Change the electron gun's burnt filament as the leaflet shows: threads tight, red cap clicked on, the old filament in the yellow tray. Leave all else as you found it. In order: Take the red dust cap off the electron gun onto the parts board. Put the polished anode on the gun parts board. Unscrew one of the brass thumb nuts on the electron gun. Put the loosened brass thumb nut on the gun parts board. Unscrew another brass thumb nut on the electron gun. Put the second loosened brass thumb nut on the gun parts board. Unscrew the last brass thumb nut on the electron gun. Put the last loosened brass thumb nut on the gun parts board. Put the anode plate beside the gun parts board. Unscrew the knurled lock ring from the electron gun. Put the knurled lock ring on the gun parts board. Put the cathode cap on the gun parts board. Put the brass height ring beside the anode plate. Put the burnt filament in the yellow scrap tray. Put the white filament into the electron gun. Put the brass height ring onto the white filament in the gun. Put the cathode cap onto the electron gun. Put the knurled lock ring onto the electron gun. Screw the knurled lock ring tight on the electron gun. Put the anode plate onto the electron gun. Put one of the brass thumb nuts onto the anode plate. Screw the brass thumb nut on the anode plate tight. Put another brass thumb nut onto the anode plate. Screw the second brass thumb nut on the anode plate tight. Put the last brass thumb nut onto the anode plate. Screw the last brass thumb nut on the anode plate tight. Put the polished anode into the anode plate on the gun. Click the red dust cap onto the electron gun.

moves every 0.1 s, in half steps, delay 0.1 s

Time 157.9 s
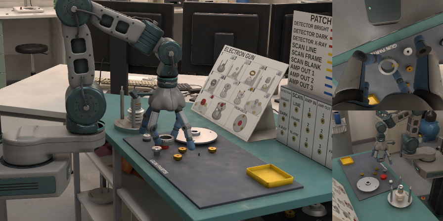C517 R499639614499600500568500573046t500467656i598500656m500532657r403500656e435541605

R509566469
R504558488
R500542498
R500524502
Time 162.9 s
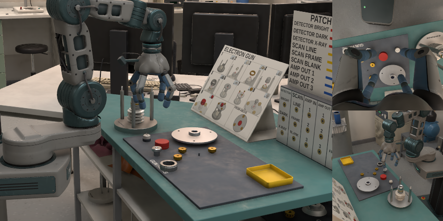C517 R486619660501600499551500586085t500450658i554500658m500554658r448500657e430541616

R468492620502488500500t500512500i487500500m500488500r512500500
R466498622502488500500t500511500i487500500m500487500r512500500
R464500618502488500500t500505500i487500500m500487500r510500500
R468502610502488500500t500504500i494500500m500494500r505500500
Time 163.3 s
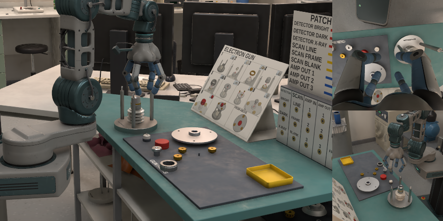C517 R479616685500600499543501590056t500465658i540500658m500540658r462500658e435541630

R474502595502490498500i495500500m500494500r504500500
R479500580502490498500t500506499i494500498m500494498r506500498
R485500554502492500500t500501500i498500500m500498500r501500500
R494500525502494500500i499500500
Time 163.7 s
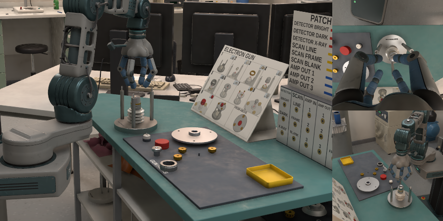C517 R473616706500600499536501593043t500469658i532500658m500532658r469500657e437543644

hold
hold
hold
R500524498
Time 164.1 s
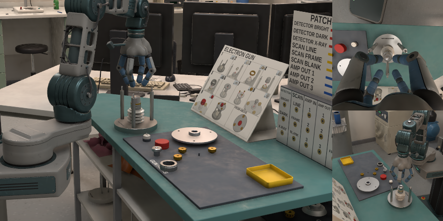C517 R472616709500600500534500594043t500470658i531500658m500531658r469500657e437543646

R500550498
R500562498
R500558500
R500544498
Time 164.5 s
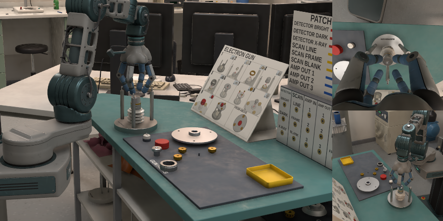C517 R472624709500600500534500594043t500469658i531500658m500531658r469500657e438544647

R500526498
R500510500
R498502500
hold
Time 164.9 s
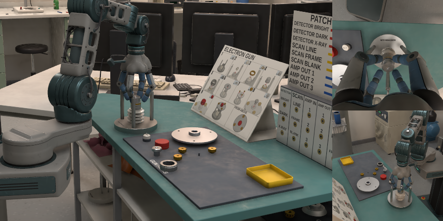C517 R472631709500600500534500594043t500469658i531500658m500531658r469500657e439544648

R500500500
hold
Rt500512500i488500500m500487500r512500500
hold
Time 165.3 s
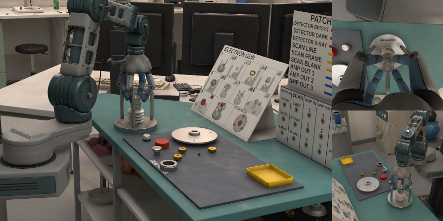C517 R472631709500600500534500594043t500470658i531500658m500531658r469500657e439544648

Rt500508500i492500500m500491500r509500500
Rt500502498i495500497m500495497r504500498
Rt500507495i488500493m500487493r510500494
Ri487500493m500487493
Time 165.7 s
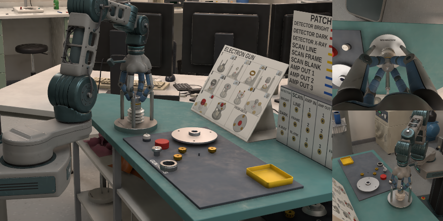C517 R472631709500600500534500594029t500476658i524500658m500524659r476500658e439544648

Ri488500494
R500498500
R500492500
R500482500
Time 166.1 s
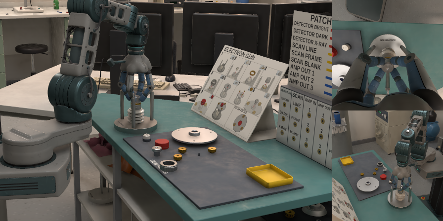C517 R472631709500600500534500594028t500477657i523500657m500524658r477500657e439544648

R500464500
R501448496
R512434490m500487494r510500495
R530432479t500508496i486500493m500486492r512500494
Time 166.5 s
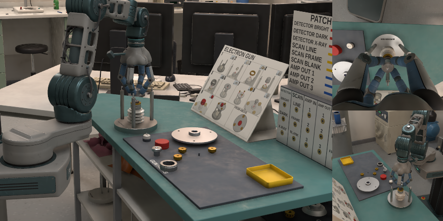C517 R472622708500600500533500594028t500477657i523500657m500524658r477500657e438543647

R562454457500498500500t500510495i484500492m500484491r514500493
R588482435i483500492m500483491r515500493
R601498425498496500500
R603504426
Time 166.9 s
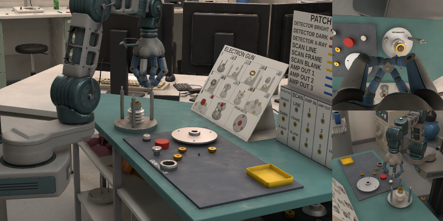C517 R487615698500600500532500595027t500477656i523500657m500523657r477500656e442543642

R601512427500498500500
R601520425500498500500
R599532427500496500500
R596542431
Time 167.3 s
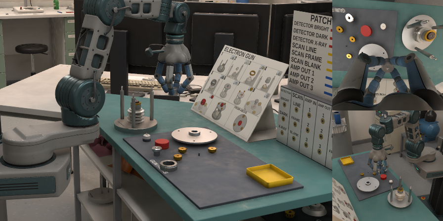C517 R508618683500600500530500595027t500477656i523500657m500523657r477500656e452545637

R594548432500496498500
R595550430
R594550432500496498500
R594550432
